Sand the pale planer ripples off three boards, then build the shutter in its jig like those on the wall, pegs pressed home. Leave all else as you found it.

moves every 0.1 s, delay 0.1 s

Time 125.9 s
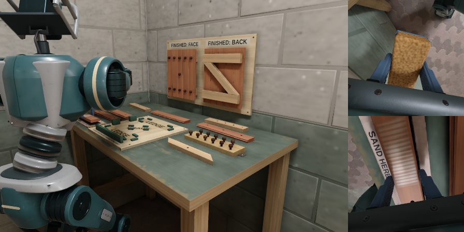C515 R379583566500600500576500565049e440526523 L314561544500600500492500400050e262523492

R499505501
R498510501501499500500
R498512501
R499509500
R500505500
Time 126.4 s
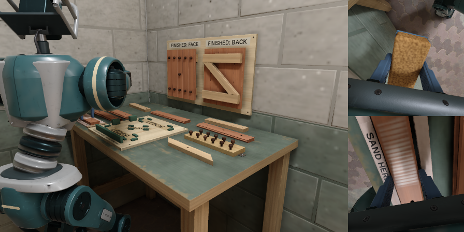C515 R378587566500600501576500565049e439528523 L314561543500600500492500400050e262523492

hold
R501502500499500499500
hold
hold
R501501500499500499517
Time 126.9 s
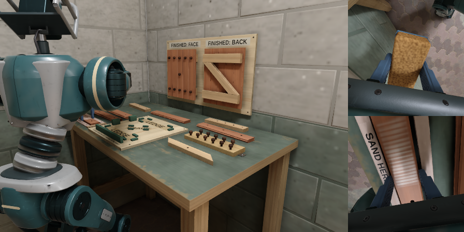C515 R378587566500600501576500565049e439528523 L314561543500600500492500400050e262523492

L501500501
R500500500500500500500 L508501506500503500500
R500497500 L517502512500507500500
R500489500 L527504519500512500500
R500479500 L535505525500516500500
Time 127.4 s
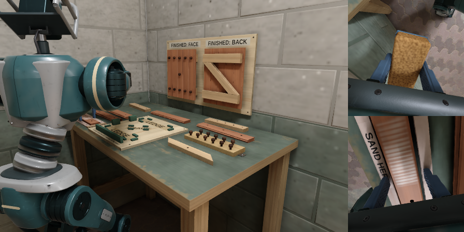C515 R379586566500600500576500565066e439528523 L319562547500600500485500401050e263523496

R501466500 L540505529500518500500
R505457499 L542505530500518500500
R519459497 L543506529500518500500
R534468495 L542506529501518500500
R545482493 L542506530500518500500e536500535
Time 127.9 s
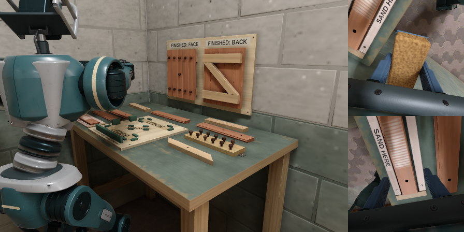C515 R384568565500600501576499565066e443519523 L341565563500600500453499412050e277524520

R551494492 L542506530500518500500e538499532
R553500491 L542506530500518499500e540500528
R553501491 L539509528501517499500e538503523
R551500491 L529520521501513500500e528507515
R547500492 L519532514501509500500e519512509
